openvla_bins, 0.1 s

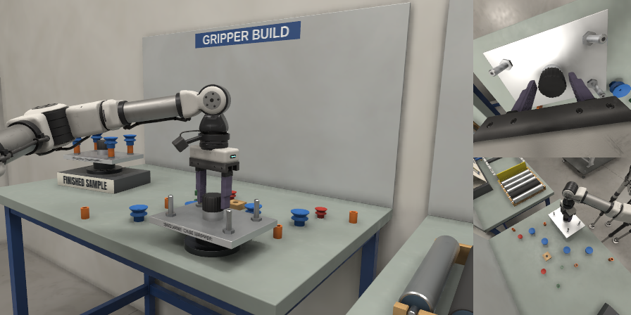R -53 96 837, -2 99 16, -76 -12 64, 64. Base. Camera 335, 2 -99 -16

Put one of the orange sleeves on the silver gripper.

128 123 127 128 128 128 147 128 128 128
